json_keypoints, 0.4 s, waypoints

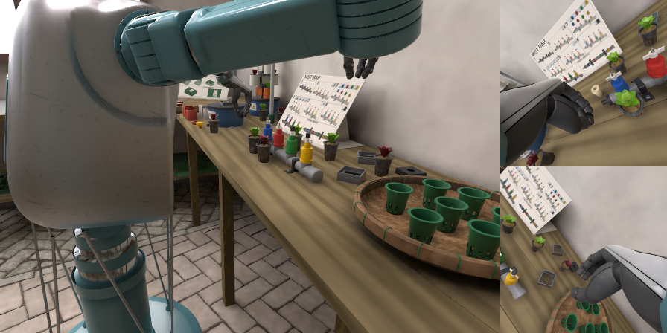R 519 -299 1052, 0 0 -100, 100 0 0, 26, tips 15 26 125, 23 67 125, 7 67 125. L 532 175 890, 0 1 -100, -100 -4 0, 3, tips 16 -36 124, 24 -55 126, 6 -53 124. Base. Camera -82 -720 1078, 56 76 -34, 81 -59 1
{"right": {"points": [519.0, -298.4, 1172.3, 496.3, -298.7, 1052.2, 542.5, -298.7, 1052.4], "thumb": [14.8, 26.1, 124.8], "index": [23.5, 67.3, 125.4], "middle": [6.6, 67.1, 125.3]}, "left": {"points": [532.2, 174.0, 1010.3, 520.8, 174.4, 890.3, 543.8, 175.3, 890.4], "thumb": [15.5, -36.2, 123.7], "index": [24.0, -55.1, 125.6], "middle": [6.5, -53.4, 124.4]}, "base": [0.0, 0.0, 0.000]}

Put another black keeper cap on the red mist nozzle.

{"right": {"points": [519.2, -298.6, 1171.9, 496.4, -298.9, 1051.9, 542.7, -298.9, 1052.0], "thumb": [14.6, 26.2, 124.8], "index": [23.5, 67.4, 125.4], "middle": [6.5, 67.2, 125.3]}, "left": {"points": [555.3, 33.5, 1047.0, 545.9, 35.3, 927.0, 565.6, 32.0, 927.0], "thumb": [16.4, -49.0, 119.3], "index": [21.7, -46.0, 122.5], "middle": [6.1, -47.7, 121.4]}}
